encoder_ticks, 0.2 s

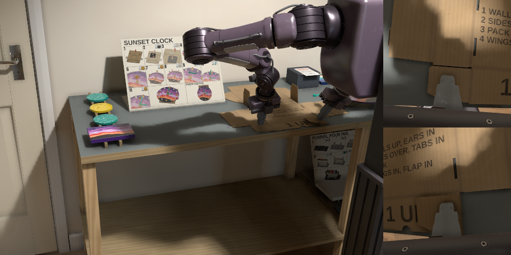R joints 60 56 -97 119 -36 -32 134, 409 -99 20, 34 33 -88, 1 -94 -35, 0. L joints 65 59 -97 123 -51 -39 141, 403 163 32, 35 -12 -93, 1 -99 13, 0. Torso joints 792. Base. Camera -997 885 695, 87 -28 -41, -30 -95 2
2733,2686,946,3400,1640,1683,3570,0,2790,2717,943,3442,1464,1609,3657,0,792,0,0,2048

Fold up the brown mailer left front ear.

2731,2684,944,3393,1642,1682,3567,1,2792,2764,922,3428,1477,1610,3598,0,792,0,0,2048
